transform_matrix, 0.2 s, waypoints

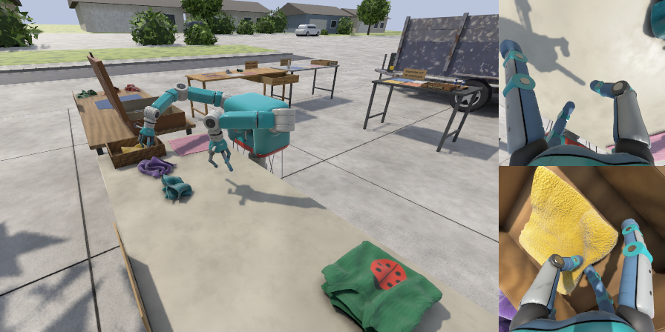R 657 -285 41, 40 0 -92, -92 2 -40, 4, tips 0 -6 121, 76 0 122, 0 11 122, -76 0 122. L 444 307 117, -10 0 -100, 100 -1 -10, 37, tips 0 25 123, 94 0 110, 0 -25 123, -96 0 108. Base. Camera 892 1174 640, -50 -72 -49, -82 58 -1
right matrix: -0.013 -0.918 0.395 0.657 -1.000 0.015 0.003 -0.285 -0.009 -0.395 -0.918 0.041; gripper: 0.004; thumb: 0.000 -0.006 0.121; index: 0.076 0.000 0.122; middle: 0.000 0.011 0.122; ring: -0.076 0.000 0.122
left matrix: 0.006 0.995 -0.098 0.444 1.000 -0.005 0.004 0.307 0.004 -0.098 -0.995 0.117; gripper: 0.037; thumb: 0.000 0.025 0.123; index: 0.094 0.000 0.110; middle: 0.000 -0.025 0.123; ring: -0.096 0.000 0.108
base: 0.000 0.000 0.000

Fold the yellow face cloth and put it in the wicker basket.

right matrix: -0.014 -0.917 0.398 0.657 -1.000 0.016 0.003 -0.285 -0.009 -0.397 -0.918 0.041; gripper: 0.000; thumb: 0.000 -0.006 0.119; index: 0.073 0.000 0.123; middle: 0.000 0.007 0.119; ring: -0.073 0.000 0.123
left index: 0.096 0.000 0.108; middle: 0.000 -0.026 0.123
